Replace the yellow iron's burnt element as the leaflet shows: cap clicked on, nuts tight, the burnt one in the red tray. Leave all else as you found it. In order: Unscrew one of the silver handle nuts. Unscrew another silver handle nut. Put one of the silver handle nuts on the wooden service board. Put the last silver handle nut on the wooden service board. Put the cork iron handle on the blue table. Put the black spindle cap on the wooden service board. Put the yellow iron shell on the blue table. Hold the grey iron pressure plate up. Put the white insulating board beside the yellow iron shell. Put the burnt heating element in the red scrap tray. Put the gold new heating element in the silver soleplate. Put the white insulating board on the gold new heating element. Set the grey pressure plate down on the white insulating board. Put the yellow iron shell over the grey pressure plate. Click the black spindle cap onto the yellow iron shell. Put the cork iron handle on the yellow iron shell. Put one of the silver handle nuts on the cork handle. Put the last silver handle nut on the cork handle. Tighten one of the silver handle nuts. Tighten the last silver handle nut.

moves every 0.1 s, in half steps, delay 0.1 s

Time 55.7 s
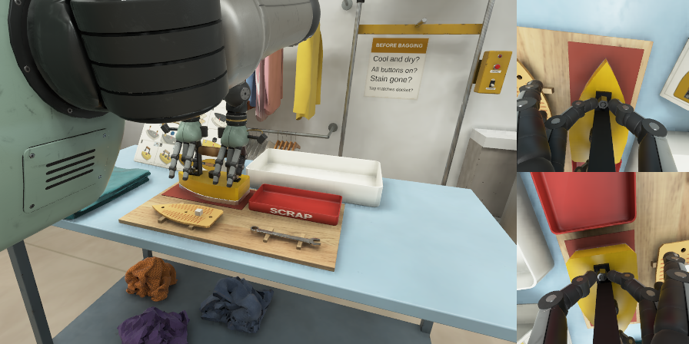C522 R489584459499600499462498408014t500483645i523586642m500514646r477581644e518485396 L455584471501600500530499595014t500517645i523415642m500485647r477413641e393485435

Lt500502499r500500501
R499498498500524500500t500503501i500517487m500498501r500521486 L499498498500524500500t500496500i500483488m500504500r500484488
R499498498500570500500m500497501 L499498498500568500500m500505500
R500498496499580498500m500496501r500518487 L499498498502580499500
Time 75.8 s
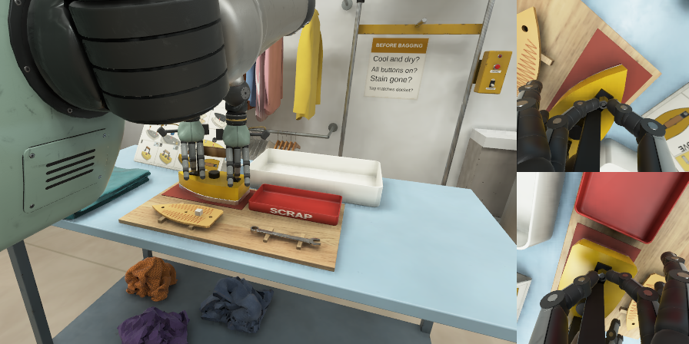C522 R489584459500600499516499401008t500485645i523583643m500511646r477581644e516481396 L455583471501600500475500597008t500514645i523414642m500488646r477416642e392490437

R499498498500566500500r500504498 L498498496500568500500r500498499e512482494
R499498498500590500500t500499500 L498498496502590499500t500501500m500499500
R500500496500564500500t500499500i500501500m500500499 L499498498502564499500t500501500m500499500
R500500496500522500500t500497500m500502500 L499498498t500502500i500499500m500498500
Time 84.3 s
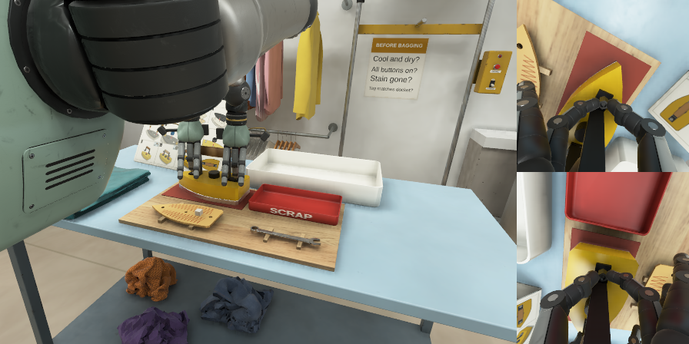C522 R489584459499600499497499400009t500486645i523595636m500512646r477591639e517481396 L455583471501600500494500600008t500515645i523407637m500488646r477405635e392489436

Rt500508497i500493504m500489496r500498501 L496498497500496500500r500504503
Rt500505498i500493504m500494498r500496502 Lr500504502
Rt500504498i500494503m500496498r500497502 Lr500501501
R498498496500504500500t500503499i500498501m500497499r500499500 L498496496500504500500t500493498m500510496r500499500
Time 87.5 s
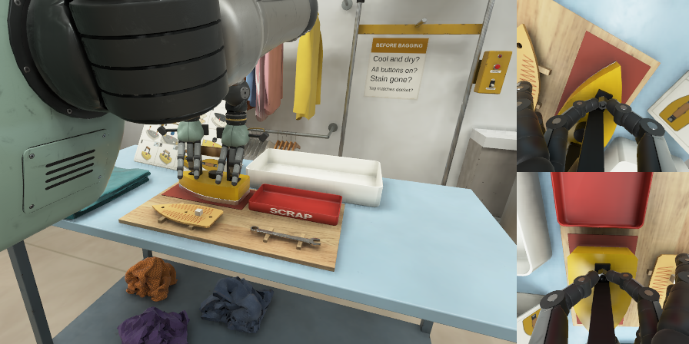C522 R489584459500600499486499401008t500486644i523595635m500512646r477594636e517483396 L455583471501600500485500599008t500514645i523406636m500487646r477408638e392488436

Ri500493504 Li500507504
Ri500493504r500495503 L499498498500500500500i500507504
R500498496i500493504r500495503 Li500507504r500501501
Ri500493504r500495503 Li500507504r500502501
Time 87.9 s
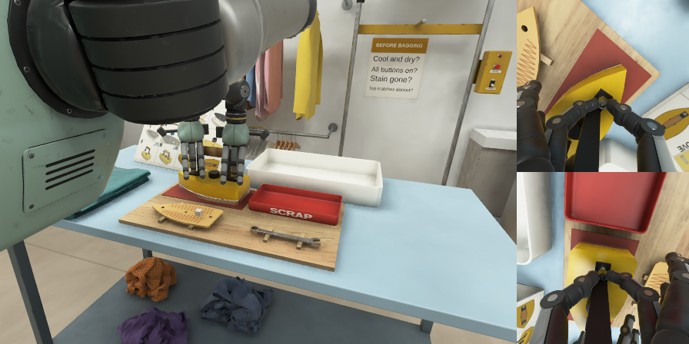C522 R489583459499600499494499400008t500486644i523587640m500512646r477587641e517482396 L455583471501600500475500597008t500514645i523415641m500488646r477411640e392490436

Ri500493504
L499498498500508500500t500496498i500501500m500507497r500501500
L498496496500524500500t500501500i500497498m500501500r500496498
L498496496500550500500i500496498m500499500r500495497e511484495
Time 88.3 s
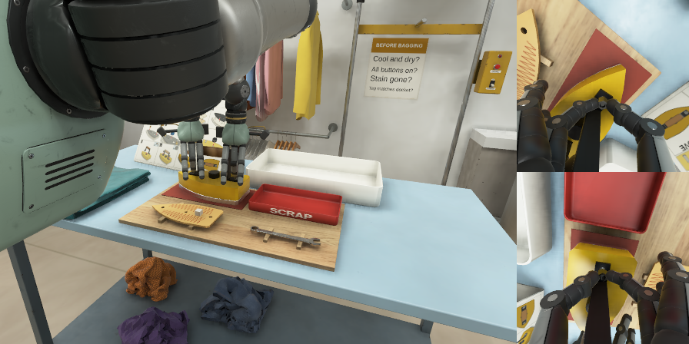C522 R489583459499600499494499400008t500486644i523580644m500512646r477584643e517482396 L455583471502600500479500598009t500514645i523420644m500487646r477417643e392490436

L498498496501582502500t500501500r500495497
L498498496503578501500t500501500m500499500
L498498496502542499500t500501500m500499500
R499498498 L499498498500512500500t500502500m500498500
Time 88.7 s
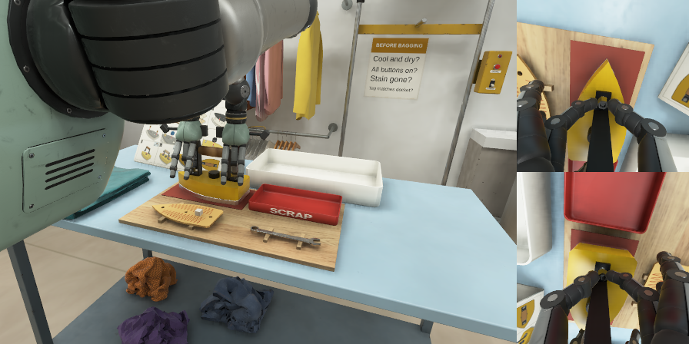C522 R489583459499600499494499400008t500486644i523579645m500512646r477584643e517482396 L455583471501600500528499596013t500516645i523416642m500485647r477412640e393485435

hold
hold
L496498497500544500500t500496500i500482487m500504500r500486489
L496498497500586500500t500495500m500505500
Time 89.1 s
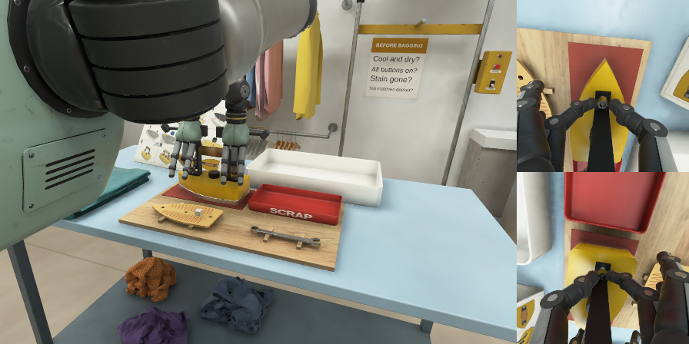C522 R489583459499600498494498400008t500486644i523579645m500512646r477584643e517482396 L455583471501600500534500594016t500517645i523416642m500484647r477411640e393485435

L498498496502572499500
L498500496502534499500t500499499m500501499
L499500498500492500500t500496498i500499499m500506497r500499499
L499498498498462501500t500492496i500505504m500511495r500503503
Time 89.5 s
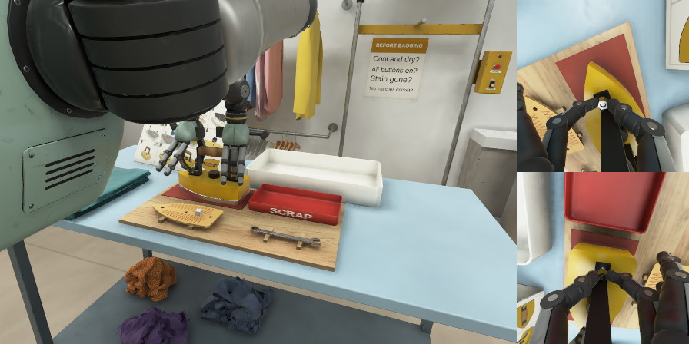C522 R489583459499600499494498400008t500486644i523579645m500512646r477584643e517482396 L455583471502600500569499572011t500515646i523399630m500487647r477398630e394482434

L499498498500444500500t500490496i500506505m500514494r500507506
L499498498500436500500i500506505
L498498496499432498500i500506505r500508506
L499498498499432498500i500507505r500507505e504516503
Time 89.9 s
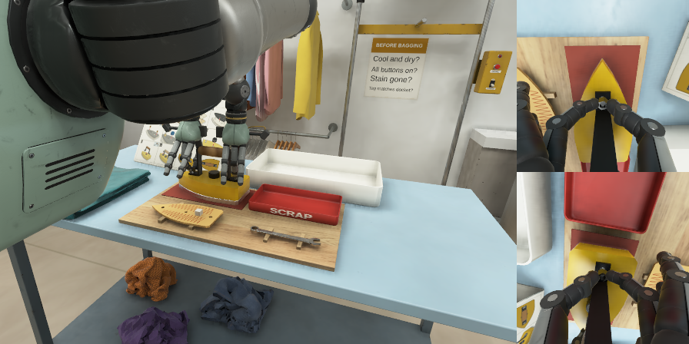C522 R489583459499600499494498400008t500486644i523579645m500512646r477584643e517482396 L455583471501600500539500592008t500514644i523403634m500488646r477403634e393485435

L499496498500456500500i500507504
L501492497i500507504r500505503
L498492496500498500500i500507504r500505503
L498496496i500507504r500505503
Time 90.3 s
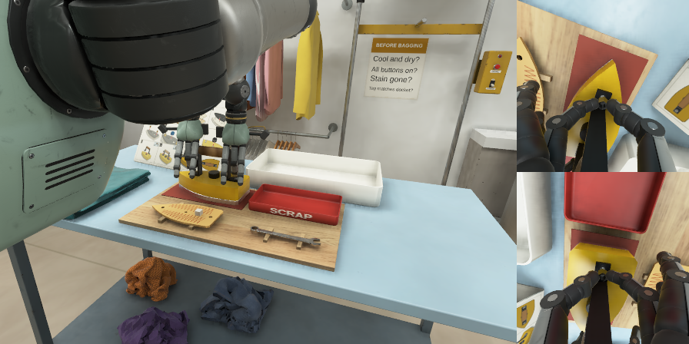C522 R489583459499600499494498400008t500486644i523579645m500512646r477584643e517482396 L455583471502600500507500600008t500514644i523412639m500488646r477410639e393486436

Li500507504r500505503
Li500507504
R499496498 L499498498
R499488498 L499488498
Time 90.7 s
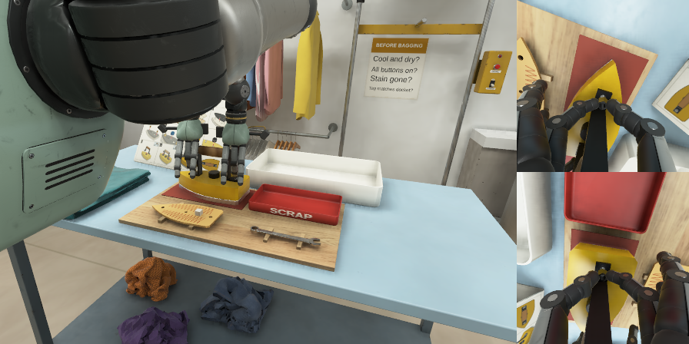C522 R489583459499600499494498400008t500486644i523579645m500512646r477584643e517482396 L455582471502600500507500600008t500514644i523420644m500488646r477416643e392486436

R498478496 L498476496
R500470496 L496466496
R500470491 L491468491
R501482470500502500500 L469486473500502500500
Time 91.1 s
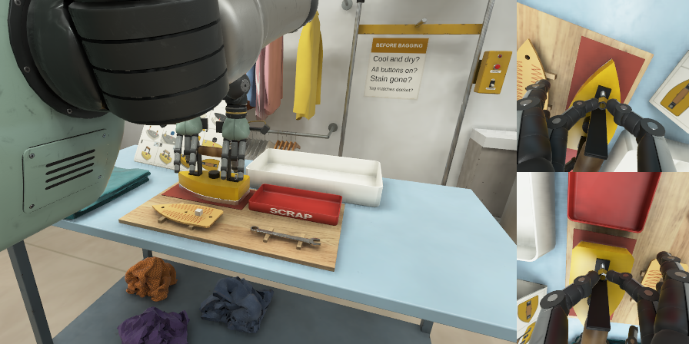C522 R489578459500600499494499400008t500486644i523579645m500512646r477584643e517480395 L455577471502600500507500600008t500514644i523422645m500488646r477417643e392484435

R505498444498506501500 L443506455498506501500
R509510421498508501500 L425518441496508500500
R511516407498508501500e560498463 L419524433496508500500
R510520401496508500500 L423534436498506501500
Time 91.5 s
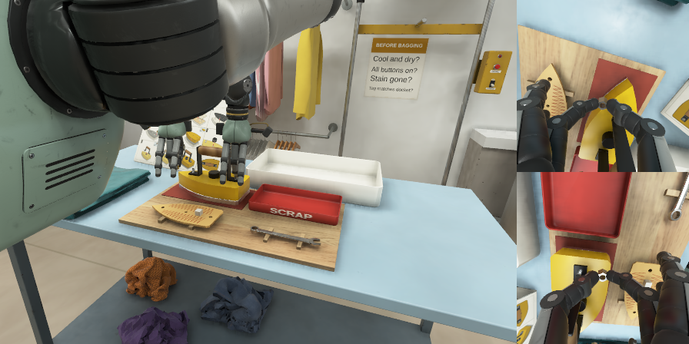C522 R491579446499600498489498401008t500486644i523579645m500512646r477584643e526478390 L442579461501600499511501599008t500514644i523422645m500488646r477417643e378482437

R512524400496508500500 L434546444498506501500
R511538416496508502500 L458558465
R509552437498506501500 L484564486
R504562464 L496556497498500501500e512530505
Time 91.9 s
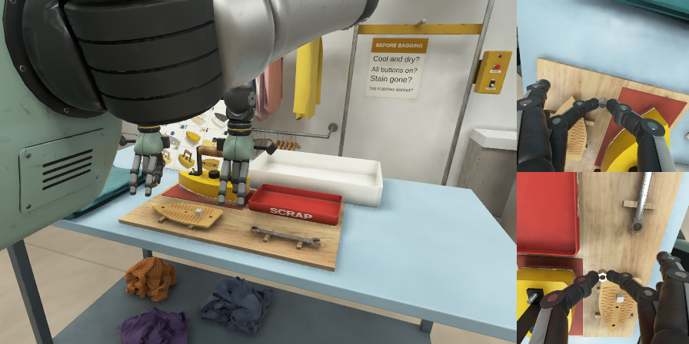C522 R494586427499600496484496401008t500486644i523579645m500512646r477584643e539479382 L431590451501600498515502599008t500514644i523422645m500488646r477417643e365487438

R503558487 L500544500e515522503
R501546497 L499530498
R498534496 L496522497
R498524496500500500500
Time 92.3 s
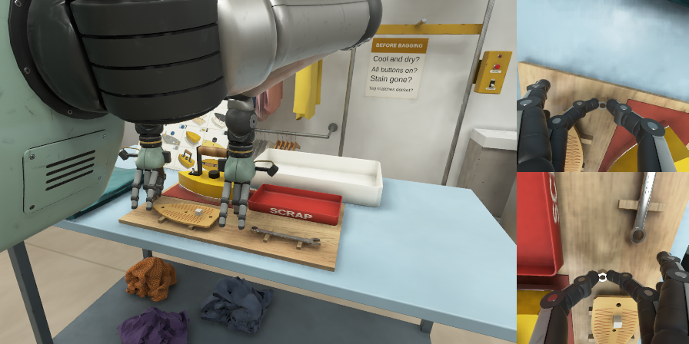C522 R494597424499600496483496402008t500486644i523579645m500512646r477584643e540487382 L431599452500600497515503599008t500514644i523422645m500488646r477417643e366492439

R499518498 L499502498
R499510498
R499504498
hold
